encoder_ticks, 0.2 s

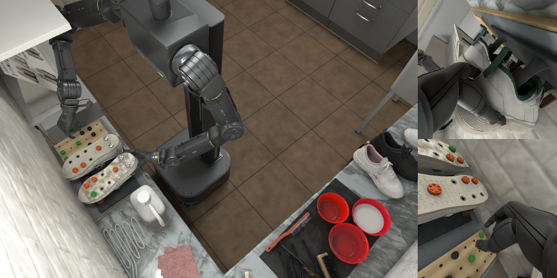R joints 63 51 -96 111 31 -47 58, 477 -140 188, -2 0 -100, 91 42 -1, 18, tips 13 18 105, 12 61 106, 5 36 62, -8 34 55, -18 33 50. L joints -20 20 -26 90 -10 31 -76, 394 96 126, 100 0 6, 0 100 1, 67, tips 12 7 104, 17 -71 106, 4 -76 106, -11 -78 103, -23 -78 91. Torso joints 861. Base. Camera 463 710 1271, -32 -37 -87, -76 65 0
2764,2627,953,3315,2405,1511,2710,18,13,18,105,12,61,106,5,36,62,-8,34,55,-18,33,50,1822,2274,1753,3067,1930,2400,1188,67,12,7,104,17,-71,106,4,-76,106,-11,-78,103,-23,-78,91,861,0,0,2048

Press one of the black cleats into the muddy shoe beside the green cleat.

2671,2612,938,3226,2284,1592,2766,18,12,18,105,13,61,105,5,36,63,-8,34,54,-18,33,50,1824,2274,1752,3065,1930,2401,1189,53,8,-24,105,17,-53,104,5,-63,103,-11,-74,103,-23,-76,91,862,0,0,2048
